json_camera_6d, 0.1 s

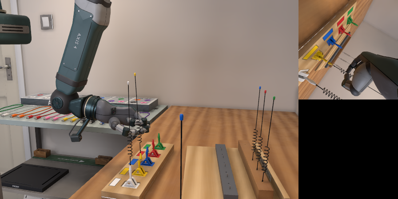R -18 81 709, 58 38 -72, 81 -12 58, 0, tips 18 35 106, 19 55 108, 7 45 63. Base. Camera 342, -1 -98 -19
{"arm": {"position": [-0.018, 0.081, 0.709], "rotation": [-0.130, 0.917, 0.377, 0.806, -0.124, 0.579], "gripper": 0.000, "thumb": [0.018, 0.035, 0.106], "index": [0.019, 0.055, 0.108], "middle": [0.007, 0.045, 0.063]}, "base": [0.000, 0.000, 0.000]}

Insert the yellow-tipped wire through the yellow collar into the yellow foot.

{"arm": {"position": [-0.019, 0.080, 0.711], "rotation": [-0.129, 0.917, 0.377, 0.806, -0.124, 0.579], "gripper": 0.000, "thumb": [0.018, 0.041, 0.103], "index": [0.020, 0.048, 0.104], "middle": [0.007, 0.045, 0.063]}, "base": [0.000, 0.000, 0.000]}
